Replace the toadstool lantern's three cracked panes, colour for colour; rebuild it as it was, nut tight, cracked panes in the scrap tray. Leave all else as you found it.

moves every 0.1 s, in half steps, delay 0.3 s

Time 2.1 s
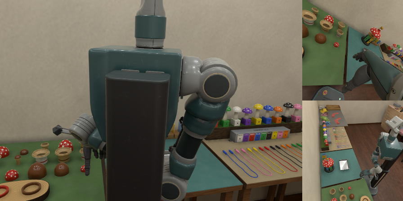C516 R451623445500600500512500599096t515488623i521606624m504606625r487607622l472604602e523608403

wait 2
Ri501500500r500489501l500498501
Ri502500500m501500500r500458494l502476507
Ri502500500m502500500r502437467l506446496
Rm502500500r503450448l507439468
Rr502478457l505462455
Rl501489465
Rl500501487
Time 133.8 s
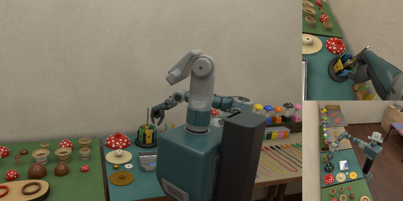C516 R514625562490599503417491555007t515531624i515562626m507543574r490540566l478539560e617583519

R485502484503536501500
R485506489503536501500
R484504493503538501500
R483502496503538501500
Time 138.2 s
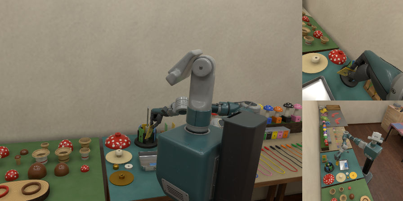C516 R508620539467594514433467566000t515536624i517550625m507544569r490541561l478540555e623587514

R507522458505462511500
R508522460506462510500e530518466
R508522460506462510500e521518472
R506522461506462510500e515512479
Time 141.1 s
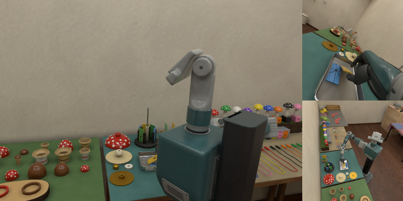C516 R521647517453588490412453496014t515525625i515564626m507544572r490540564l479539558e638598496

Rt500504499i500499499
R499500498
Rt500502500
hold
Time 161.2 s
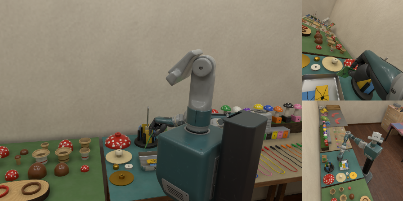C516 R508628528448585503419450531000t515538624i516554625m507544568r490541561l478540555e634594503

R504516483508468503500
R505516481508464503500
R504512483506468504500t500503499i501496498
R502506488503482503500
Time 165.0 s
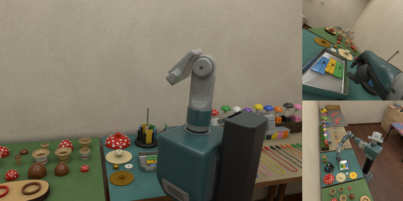C516 R524644533452587490413452496005t515532624i516561625m506544573r490540565l479539558e636596499

R511466608506496478500t500502500i500497500m500500498r500500498l500500498
R511464608506496478500t500499500i500501500m500500501r500500501l501500500
R511464608506496478500m500500501r500500501
R511466608506496478500
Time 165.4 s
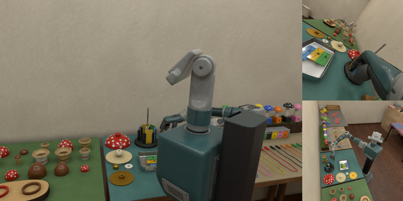C516 R527637556465593492407465492005t515532624i516560625m506544574r490540566l478539559e628591510

R512468609506496478500l500500501e405458554
R512470605507496480500e397464550
R510490578507498484500e416486538
R507518545504498490500
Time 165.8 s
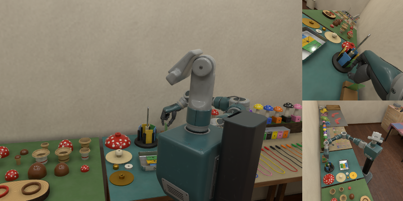C516 R530631578480598494403479488006t515531624i516561625m506544574r490540566l479539559e614584521

R506522519
hold
R501500497
hold
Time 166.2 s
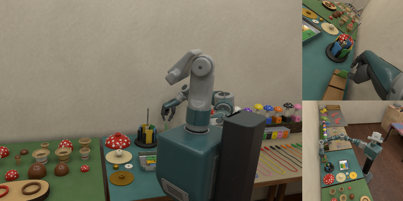C516 R531630593489599497402489485006t515531624i516561625m506544574r490540566l479539560e598580528

hold
R496516495499502498500
R494532496499504498500t500502500i500497500
R494540496500504500500t500504500i500495500
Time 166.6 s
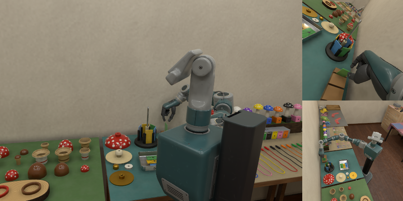C516 R532631593489599497402489485006t515531624i516561625m506544574r490540566l479539560e596580529

R497536497t500504500
R500522496t500504500i501495500
Rt500504500i501495500
Rt500504500i501495500
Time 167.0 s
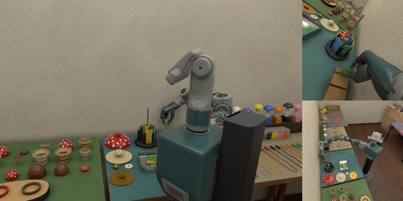C516 R531637593490599497401489488002t515534624i516558626m506544574r490540566l479539560e596582529

Rt500504500i500496499
Rt500501500
R499490498t501503498i501495498m500500498r500500498l500500498
R498474496m500500497r500500497
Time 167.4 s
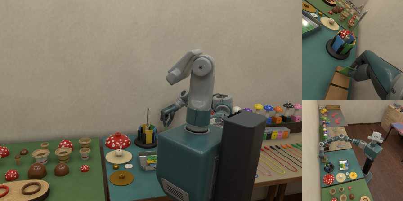C516 R531639593490599497401489488000t515537624i517554626m506544574r490540566l479539560e596583529

R498456496t501505499i501495499m500500497r500500497l501500497
R500442496t500505499m500500497r500500497
R501438491502502499500
R500440485502508499500m500500498r500501498l500501498e520478490
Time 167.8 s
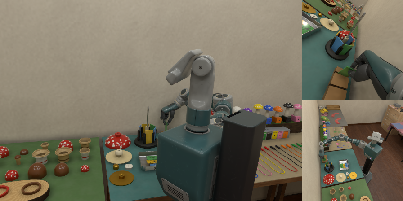C516 R530636593490599497401489488000t515537624i517552625m506544572r490540564l478539558e596583529

R498450475500518500500
R495462465500528500500
R496474458500536500500
R495476455501540502500
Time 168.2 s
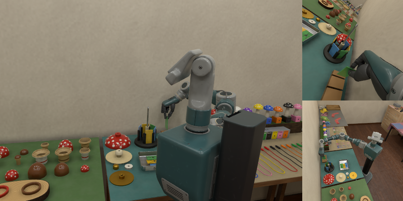C516 R531625592490599498401490491000t515537624i517552626m506544569r490541561l479540555e599579527

R494478453501540502500
R491478452501540502500
R491478452499540503500
R493478451499540503500
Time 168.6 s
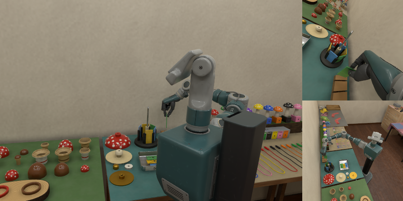C516 R530619584489599501402489516000t515537624i517552626m506544569r490541561l479540555e611579522

R496480452500540500500
R494480453500540500500
R494478453500540500500
R493480455498540501500
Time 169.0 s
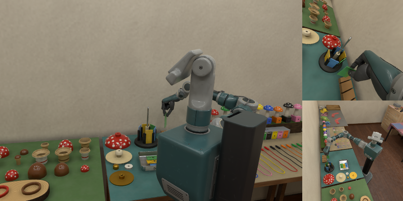C516 R528616575489599504410488543000t515537624i517552626m506544569r490541561l479540555e620583516

R493480455498540501500
R492482458500540500500
R490482461500540500500
R489482463501540502500
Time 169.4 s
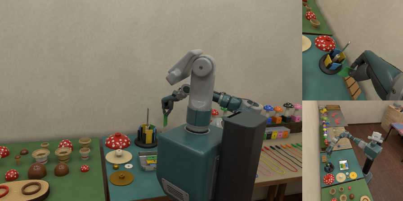C516 R527612567491599507426489566000t515537624i517552626m506544569r490541561l479540555e623586513

R488484466501540502500
R487486469500540500500e478472515
R486488471498540501500e473464518
R485488474498540501500e464458519
